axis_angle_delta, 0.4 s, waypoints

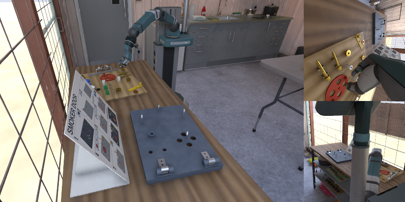R 572 -600 104, -18 -64 -75, 96 7 -29, 12, tips 15 28 125, 15 66 126, 7 44 74. Base. Camera 1814 -758 581, -81 25 -53, 29 96 1

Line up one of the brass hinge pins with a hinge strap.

position: 1.5 0.3 -7.8; rotation: -0.11 0.57 0.81 4.0; gripper: 1.3; thumb: 0.0 0.0 0.0; index: 0.0 0.0 0.0; middle: 0.0 0.0 0.0
base: 0.0 0.0 0.0
